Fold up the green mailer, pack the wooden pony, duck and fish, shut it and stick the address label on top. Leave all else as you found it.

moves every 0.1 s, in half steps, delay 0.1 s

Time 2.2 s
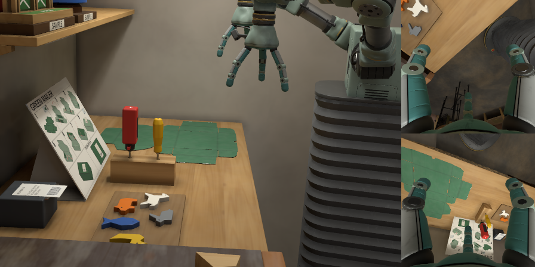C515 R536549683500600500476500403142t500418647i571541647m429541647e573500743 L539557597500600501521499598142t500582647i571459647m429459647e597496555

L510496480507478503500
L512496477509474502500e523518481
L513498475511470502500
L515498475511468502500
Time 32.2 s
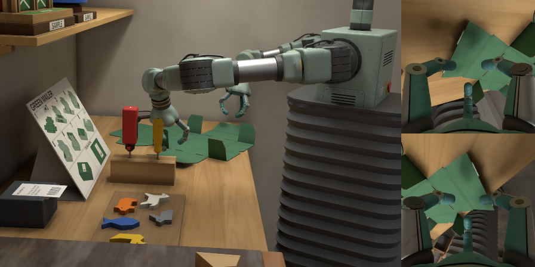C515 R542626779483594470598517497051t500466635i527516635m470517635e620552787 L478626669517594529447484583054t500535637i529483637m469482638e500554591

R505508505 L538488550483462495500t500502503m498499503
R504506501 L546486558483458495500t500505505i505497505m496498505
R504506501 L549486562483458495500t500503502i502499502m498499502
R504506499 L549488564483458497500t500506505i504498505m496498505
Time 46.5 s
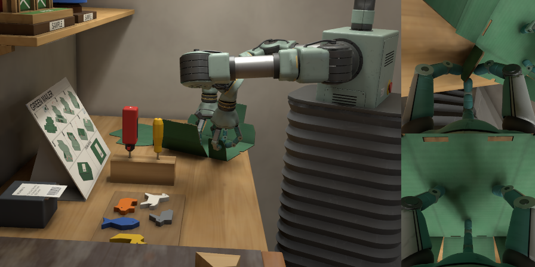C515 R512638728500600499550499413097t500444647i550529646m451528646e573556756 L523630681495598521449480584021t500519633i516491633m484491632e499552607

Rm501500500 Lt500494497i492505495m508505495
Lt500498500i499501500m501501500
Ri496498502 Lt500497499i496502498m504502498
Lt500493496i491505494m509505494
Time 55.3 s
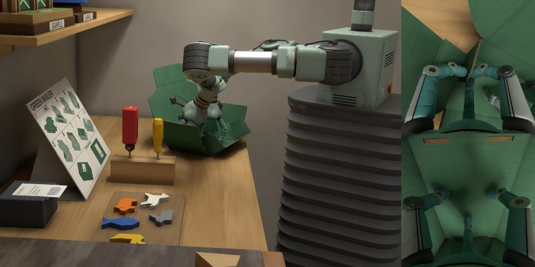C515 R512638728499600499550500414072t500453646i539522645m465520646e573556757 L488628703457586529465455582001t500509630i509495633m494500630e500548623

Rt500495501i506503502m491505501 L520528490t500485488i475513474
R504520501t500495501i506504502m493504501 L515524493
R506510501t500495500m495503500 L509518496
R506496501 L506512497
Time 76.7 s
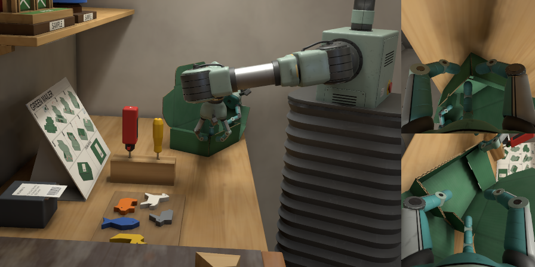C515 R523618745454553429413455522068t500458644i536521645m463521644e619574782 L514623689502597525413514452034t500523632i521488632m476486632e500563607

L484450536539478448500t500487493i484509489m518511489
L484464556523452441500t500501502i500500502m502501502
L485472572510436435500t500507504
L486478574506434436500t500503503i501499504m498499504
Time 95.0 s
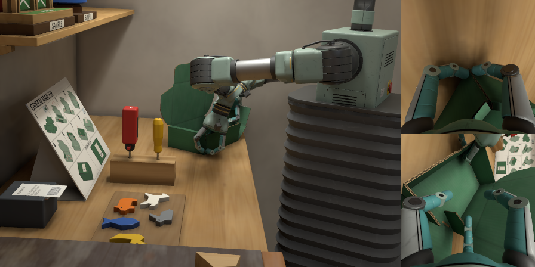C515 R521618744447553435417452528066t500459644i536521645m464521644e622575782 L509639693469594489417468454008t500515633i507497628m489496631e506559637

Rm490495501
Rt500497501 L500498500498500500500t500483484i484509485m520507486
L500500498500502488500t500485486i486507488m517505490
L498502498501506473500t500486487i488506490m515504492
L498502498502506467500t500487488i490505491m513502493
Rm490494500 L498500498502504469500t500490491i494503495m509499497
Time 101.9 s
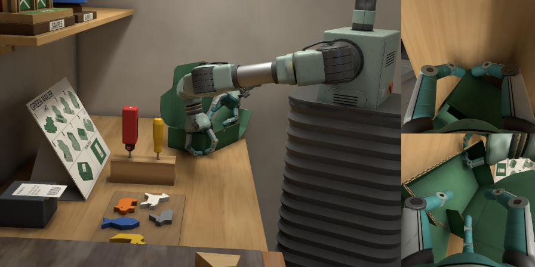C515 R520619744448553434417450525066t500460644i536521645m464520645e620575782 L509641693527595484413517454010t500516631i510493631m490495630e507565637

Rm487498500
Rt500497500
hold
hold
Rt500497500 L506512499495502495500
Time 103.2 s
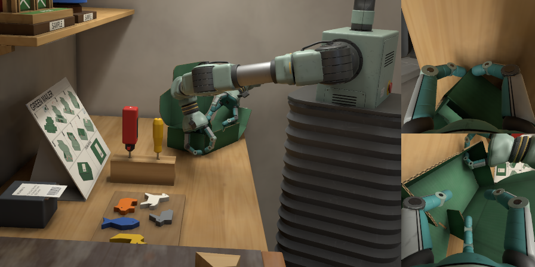C515 R520619744448554434417451525068t500458644i536521645m464521644e620575782 L509639693536592482415524453011t500517632i510494632m488496632e508564639

Rm487498501 L504530499489502488500
L504536499489502486500t500495497i495503495m506501496
Rm490497501 L506540499
L506540499487504484500
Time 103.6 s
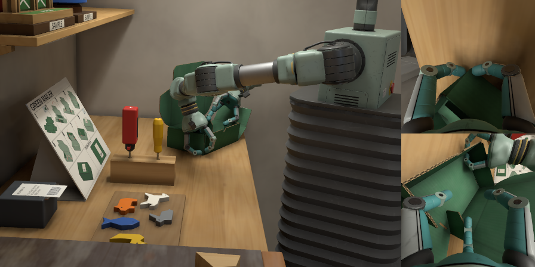C515 R521618743448554434417450525070t500458644i536521645m460522645e620575782 L509640694536592483415524452011t500517632i511493632m490495631e509565641

Rm493496500
Rm494495500
Rm495494500
Rm496494500 Li492505495
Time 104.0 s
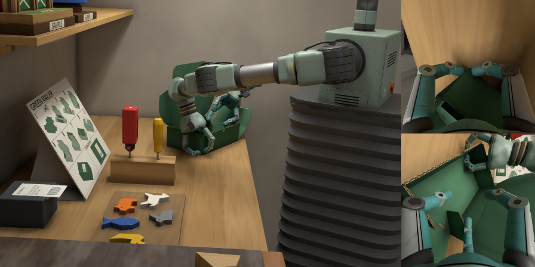C515 R521618744447553434417450525071t500458644i536521645m460523645e620575781 L507640694536592485416525451012t500516632i513492632m492493630e509566641

hold
Rt500499500m497494500
Rm497493500
Rm497493500
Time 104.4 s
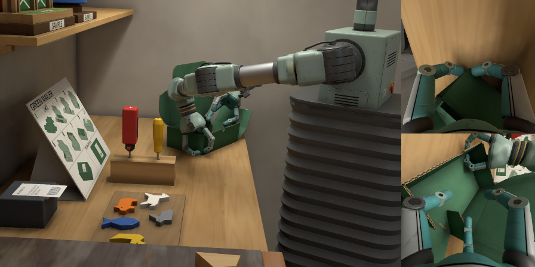C515 R520619744447554434417450526070t500458644i536521645m461523645e620575782 L507640694536592485417525451012t500516631i513492632m492493630e509566641

Rm498493499
Rm498493499
Rm498493499
Rm498493500
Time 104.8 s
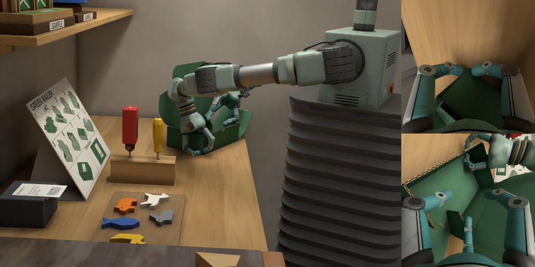C515 R520619744447554434417450526069t500458644i536521645m462522644e620575782 L507640694537592486417526451012t500516631i513492632m492493630e509566641

Rm498493500
L513524495488506490500
Rm498493500 L506508501496502499500
Rm499493500 L502500502502504512500
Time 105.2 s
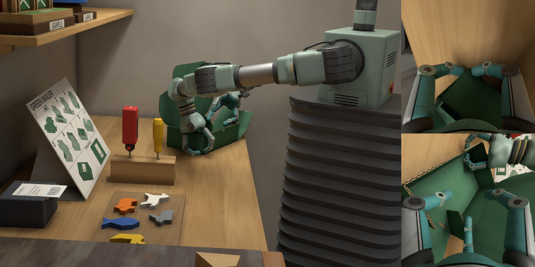C515 R520619744447554434417450526068t500458644i536521645m463521644e620575782 L507640694536592486416526451012t500516631i513492632m492493630e508566641

L502498500510510531500
L504498497515514548500
Rm494493500 L506500497522510559500
Rm494493501 L506502497526506560500i495503498
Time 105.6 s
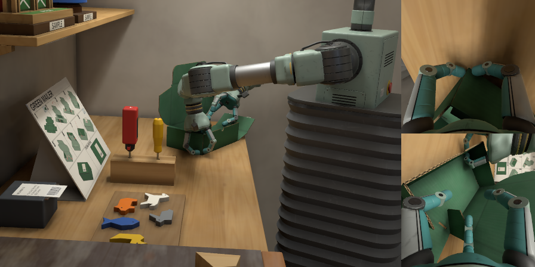C515 R520619745447554434417451526066t500458644i536521645m466521644e620575782 L507641695517598492411512457010t500516632i511493630m491494630e505564633

Rm493493501 L504502499528502558500
Rm493493501 L504502499521500547500t500495497i498502501m504502498
Rm493493500 L502500502512500530500i498501501
Rm493493500 L502500502503500516500t500498499i499501500m502501499
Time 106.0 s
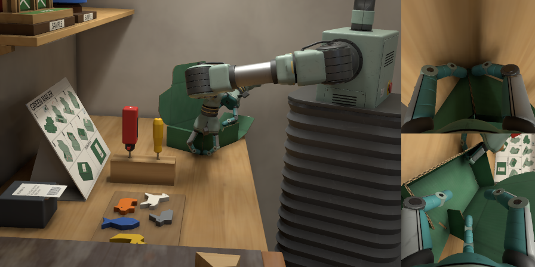C515 R520619745447554434417450526066t500459644i536521645m465521645e620575782 L507641695486599506410489458009t500516632i509494630m491494630e503563625

L502500502498500509500t500499500i499500499m500501500
Rm493493500 Lt500501500i501499499m499500500
Rm492492500 L502500500t500502500i501499499m498499500
hold
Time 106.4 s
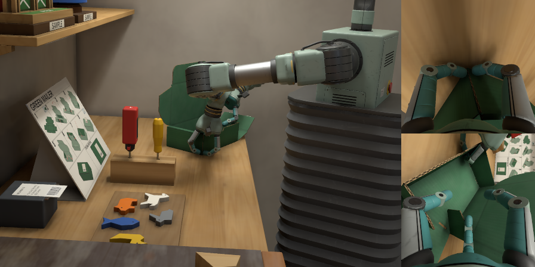C515 R520619745447554434417450526067t500459644i536521645m465521645e620575782 L507641695480598506411485458011t500517633i510494630m490495630e503563626

hold
Lt500501499
Rm492492500 Lm500499500
hold
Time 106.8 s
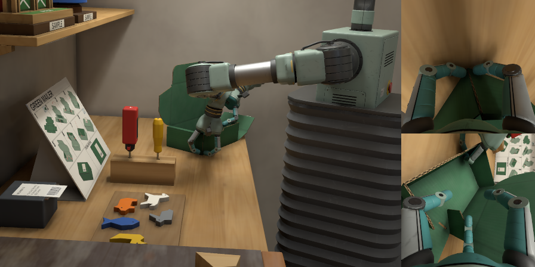C515 R520619745447553434417450526067t500459644i536521645m465521645e620575782 L507641695480598506411484458014t500519632i511494630m489494630e503563626

Rm491492499
Lt500499500
hold
Lm501500499
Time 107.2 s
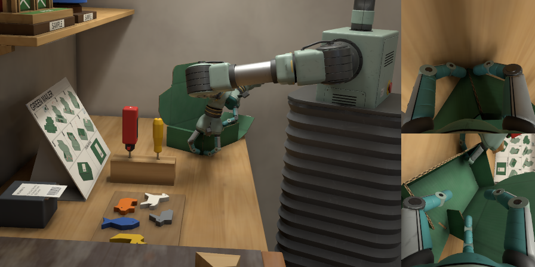C515 R520619744447553434417450526067t500459644i536521645m465520644e621575782 L507641695480598506411484458014t500519632i511494630m488493631e503563626

Rm490493500 Lt500499500
L499500496
hold
hold
Rm490493501 Lm501501499
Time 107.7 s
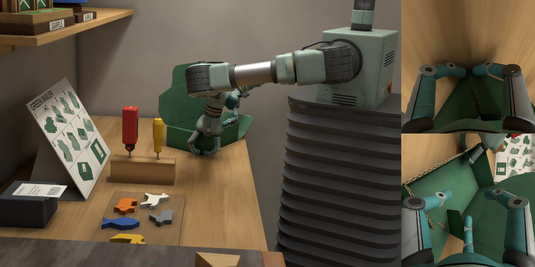C515 R520619744447553434417450526067t500459644i536521645m465520644e620575782 L507641695480598506411484458014t500518632i511494630m488493630e503563626

hold
Lm502501499
Rt500499501
Rm490493500 L502498498502500500500
L502494498510502498500
Rt500499500 L500492498516504497500i503499503m499499502
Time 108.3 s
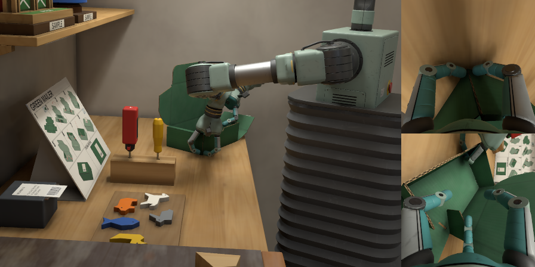C515 R520619744447553434417450526067t500458645i536521645m464521645e621575782 L507641695480598506411485458013t500518632i511494630m488493630e503563625

L500490498522506498500t500498499i500500501m501501500
L498492498522506498500t500495498i497502499m504503498
L500494498520504498500t500493497i492505495m508505494
Rm489494500 L500496500518504497500t500493496i492505494m509506493
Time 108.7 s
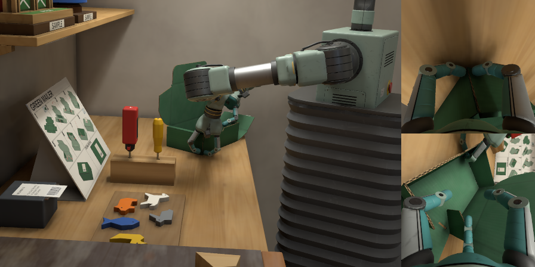C515 R520619744447553434417450526067t500458645i536521645m464521645e621575782 L507640695482597516409490459013t500516631i511494631m488493632e502565619

L500496500515504495500t500492495i492505493m510505492
L500496500513504495500t500490494i489507492m512506491
Rt500500499 L500496502509504494500t500489492i487508489m514508488
L500496502507502497500t500487491i485510487m516509486
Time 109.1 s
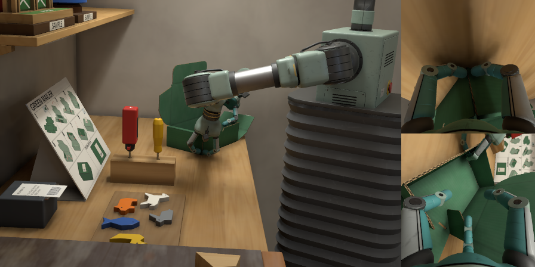C515 R520619744447554434417450526068t500458645i536521645m464521645e621575782 L506640695485595526408496460009t500515631i509494630m489494631e502568613

L500498502504502497500t500485489i483511484m518510483
Lt500484488i481512481m520511480
Rm490493500
hold
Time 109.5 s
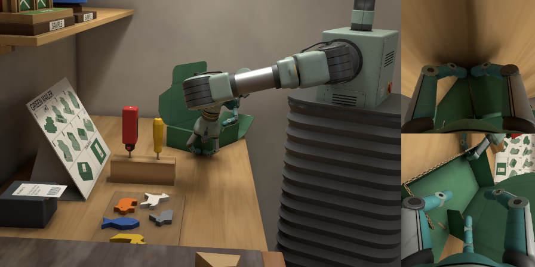C515 R520619744447554434417450526067t500459643i536521645m464521645e620575782 L506640695487595528408499460009t500515631i509494630m489494631e502568611

hold
R506508497
R506494497t500499501
R506476497
R505458493t500502498i498499497m498496497 Li483511483
R505452483500496502500t500508498i491495498m513498498
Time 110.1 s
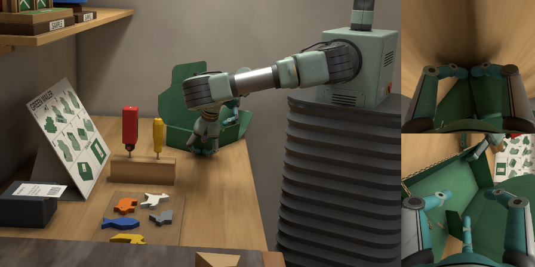C515 R520618745447554434417450526070t500458644i536521645m459517645e621574782 L506640695487595528408499461008t500514631i507495629m489494632e502568611

R505454473507494505500t500515496i483490495m525495495
R503464465513490506500t500521492i474485489m531489488 Lt500487491i487509488m518509484
R499472462516488507500t500497497i503502495m499503495 Lt500489492i489508490m517508485
R495476462518486509500t500492496i510506496m490506496 Lt500490492i490507491m516508486
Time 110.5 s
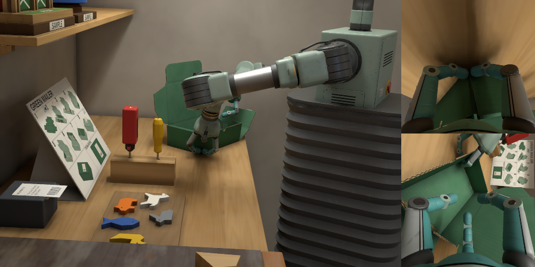C515 R521611741449554434417448522032t500474639i519511639m480511639e621570784 L506640695487595528408499461008t500514631i507495629m489494632e502568611

R491480463518484511500t500495496i510506497m490506497
R489482465521484512500t500502493i503502496
R487486464521482514500t500498499i500500498
R483488463521480516500t500501499i498499499m502499499
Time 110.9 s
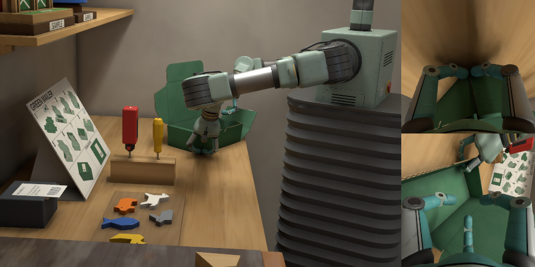C515 R519608736451559435419442509045t500470633i526516633m473515633e618567784 L506640695487595528408499461008t500514631i507496629m489494632e502568611

R480492461521478516500t500500501i496497498m504498498
R476496458521478516500t500509497i487492494m512493494
R471498455524478518500t500503499i496498500m504498500 Li490506492
R467500454522476518500t500504500i499499502m502499502
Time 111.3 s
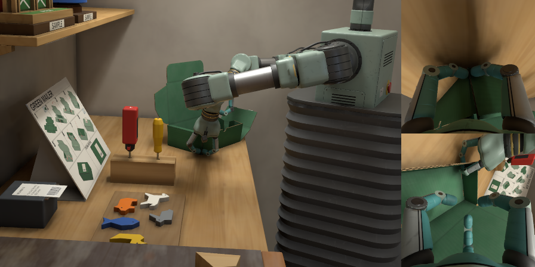C515 R516607729453562437425435491037t500471633i522512631m478513630e612566782 L506640695487595528408499461008t500514631i507496629m489494632e502568611

R464502452522476518500t500503499i499499501m501499501
R462504450522476518500t500510496i489494494m511494494
R460504453522476520500t500504501i497498501m503498501
R457504457520474521500t500503502i499500503m501500503
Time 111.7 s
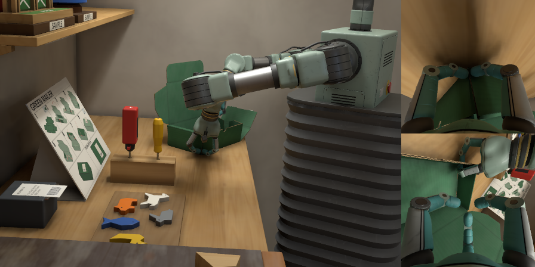C515 R509608722455566439434430472024t500478631i516509630m483509630e603565779 L506640695487595528408499461008t500514631i507496629m489494632e502568611

R456504462518474519500t500501503i500500504m500500504
R455502468518476519500t500503500
R454502474516478519500t500505500i497498500m503498500
R460500483516482517500t500502499i497499498m502499498
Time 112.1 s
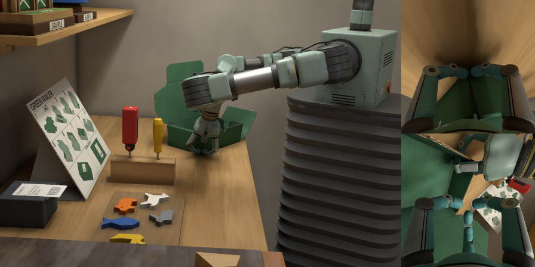C515 R502609715457567440448427455018t500481633i514508633m486508633e594565773 L506640695487595528408499461008t500514631i507496629m489494632e502568611

R462500485511484514500t500506496i491495494m508495494
R458502463t500504500i497498500m503498500 Lt500489492i491506493m516508485
R449506437i498498502m502499502
R444508419t500502502i499499503m501500503
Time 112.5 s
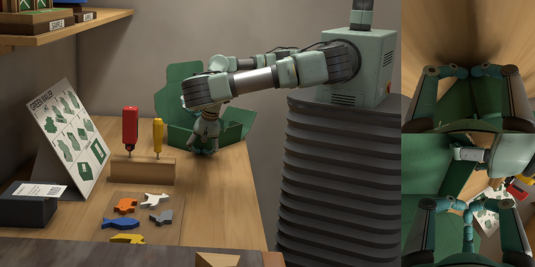C515 R494609712457568440459427446005t500487630i508505630m491505630e587565768 L506640695487595528408499461008t500514631i507496629m489494632e502568611

R446508421502500500500t500504501i497498501m503498501
R457510437t500504500i496498500m504498500
R471510455t500505500i496498500m504497500
R487508474t500505500m504498500
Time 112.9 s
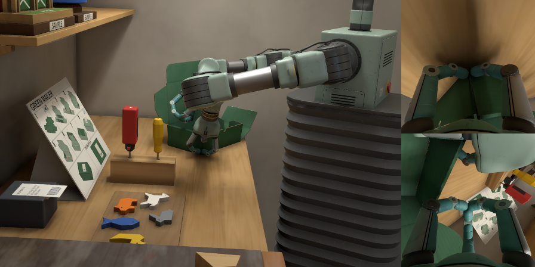C515 R485611699458568441460427445001t500491633i507504633m493504633e577566758 L506640695487595528408499461008t500514631i507496629m489494632e502568611

Rt500503498i496498497m504498497
Rt500503497i495497496m505497496
R504496499t500503497i494497496
Rm505497497
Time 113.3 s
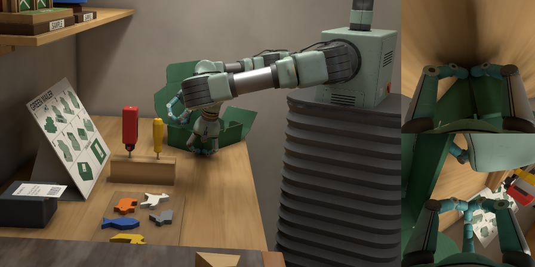C515 R483613696457568441460427445000t500492633i506503634m493504634e574566755 L506640695487595528408499461008t500514631i507496629m489494632e502568611

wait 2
Li491505494
R504496501
R505496503
Rt500503498
hold
R504496499
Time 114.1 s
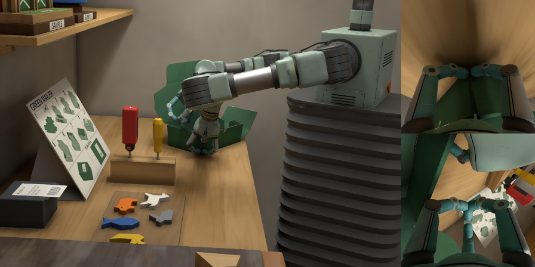C515 R483612697457568441460427445000t500492633i506503634m493504634e574566755 L506640695487595528408499461008t500514631i507496629m489494632e502568611

Ri495498496
hold
R503500504 Lt499491493i494503497m514507487
R502508512500502500500 Lt499493494i497502499m512506489
R501516516500504500500i495498497 Lt499494495i498501500m511505490
R502520512 Lt499495496i499500501m509504491
R501520506 Li499501500m510505491
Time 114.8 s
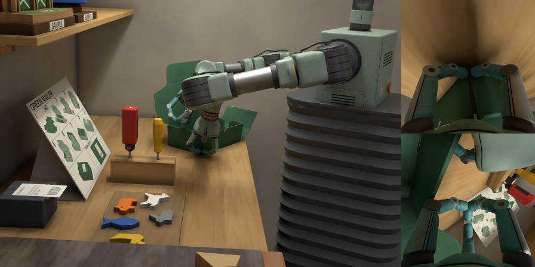C515 R483614698457568441459427445000t500492633i506503634m493504634e575567756 L506640695487595528408499461008t500514631i508495629m489494631e502568611

R502522502t500502498 Lt499494496i497502499
R504522499 Li496502498m511506491
R504522497i495499497 Li497502498m510506491
R504528497
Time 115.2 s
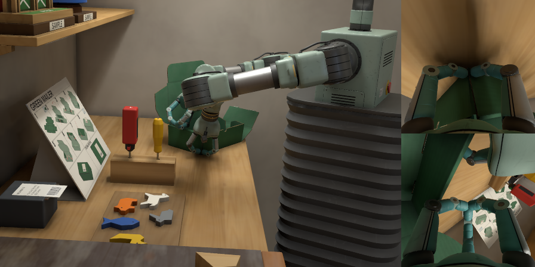C515 R482617699456568442459427445000t500493633i506503634m493504634e575569755 L506640695487595528408499461008t500514631i508495630m489493631e502568611

R504534497 Lm510505492
R504536497
R504536497 Lt499495496i498501499
Rt500499499
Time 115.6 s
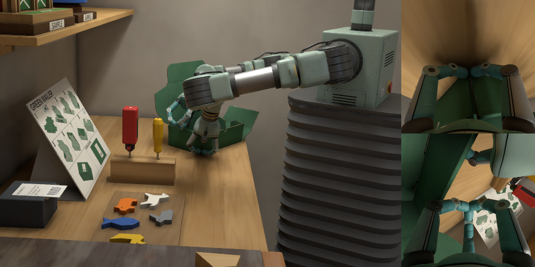C515 R482618699456570443458428444000t500495632i507505634m493505634e575569754 L506640695487595528408499461008t500514631i508495630m489493631e502568611

hold
hold
R504534497i496498497
R504536497 Lt499496497i499500500m509504493
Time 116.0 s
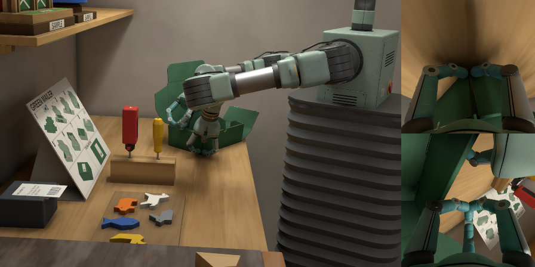C515 R482618699457571444458429443000t500495632i507505634m493505634e574568754 L506640695487595528408499461008t500514631i508495630m489493631e502569611

Rt500498499m504496497 Lm508504493
Lt500498498i500499500m506503495
Lt500499499i500499500m502501498
Ri496498497m504496497 Lt500500499i500501500m500499500
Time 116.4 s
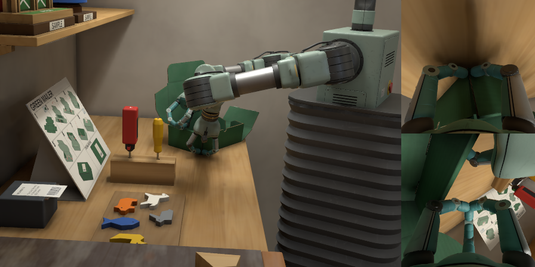C515 R482618699457571444457430443000t500495632i507505634m493506634e574568754 L506640695487595528408499461008t500514631i508495630m489493631e502569611

Lt500499500i500501500m500499500
Lt500499500
Rt500497499
Ri496498497m504496497 Lm502500499
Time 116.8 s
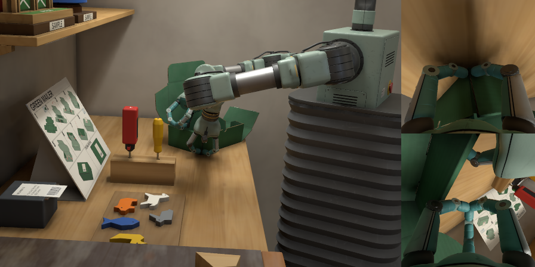C515 R482618699457571444457430443000t500495632i507506633m493506634e574568754 L507640695487595528408499461009t500515631i508496630m487493632e502568611

hold
Lt500499499
Rt500497500i496499498 Lm503500499
Rm504497498
hold
Lm503499498
Lt500501499i502499500m502498498
hold
R504536497 Lt500502499i502498500m500497498
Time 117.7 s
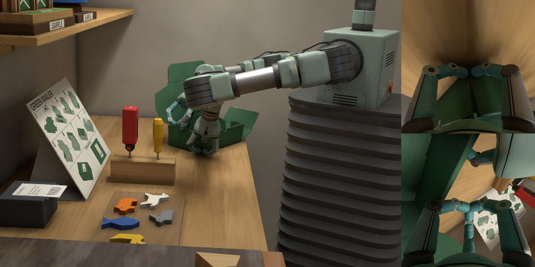C515 R482618699457571444457430443000t500495631i506506633m494506633e574568754 L507640695487595528408499461010t500515631i509495630m487493632e502568611

Lt500501500
Ri497498498
hold
Rt500496500m503497497
hold
Lm502498499
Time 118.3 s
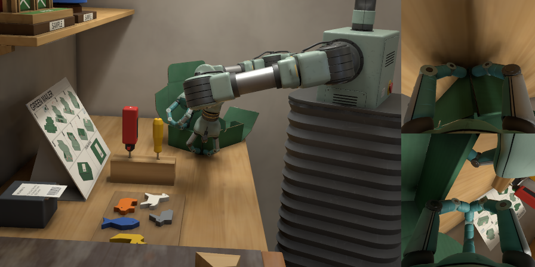C515 R482618699457571444457430443000t500495631i506506633m494506633e574568754 L507640695487595528408499461014t500516630i510494630m486492631e502568611

hold
hold
hold
Lm502498500
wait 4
